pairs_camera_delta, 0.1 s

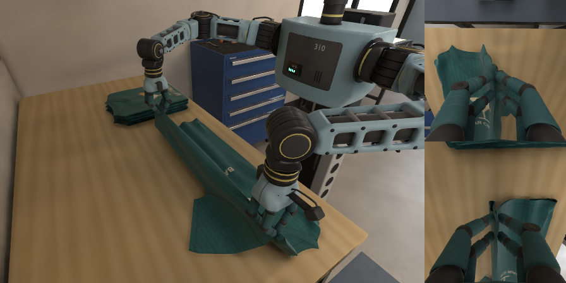R -206 -124 904, -1 82 57, 84 -30 45, 1, tips 18 -6 132, 19 11 131, -19 9 132, -19 -7 132. L 118 169 489, -1 82 57, -84 30 -45, 0, tips 19 7 131, 19 -9 131, -19 -7 132, -19 9 132. Base. Camera 546, 0 -82 -58

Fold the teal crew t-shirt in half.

R: position x=+19 y=-30 z=-6 rotation rx=+0.2 ry=+0.3 rz=-0.3 grip=-1 thumb thumb_x=+0 thumb_y=+27 thumb_z=-18 index index_x=+0 index_y=-38 index_z=-27 middle middle_x=+0 middle_y=-38 middle_z=-28 ring ring_x=+0 ring_y=+39 ring_z=-31 | L: position x=+19 y=-29 z=-6 rotation rx=+0.3 ry=+0.2 rz=-0.3 grip=-1 thumb thumb_x=+0 thumb_y=-27 thumb_z=-17 index index_x=+0 index_y=+38 index_z=-28 middle middle_x=+0 middle_y=+37 middle_z=-29 ring ring_x=+0 ring_y=-38 ring_z=-29 | base forward=+0 left=+0 turn_left=+0.0
